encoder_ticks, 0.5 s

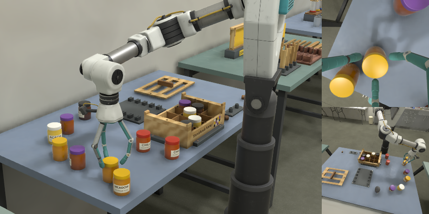R joints 66 -5 -93 67 -112 81 -3, 424 211 71, -1 0 -100, -22 -98 0, 61, tips 0 -37 199, 32 18 199, -32 18 199. Torso joints 481. Base. Camera -217 1395 800, 34 -86 -37, -92 -38 3
2797,1990,995,2814,770,2965,2019,61,0,-37,199,32,18,199,-32,18,199,481,0,0,2048

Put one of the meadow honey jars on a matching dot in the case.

2792,1989,991,2809,766,2959,2018,55,0,-32,199,28,16,199,-28,16,199,481,0,0,2048
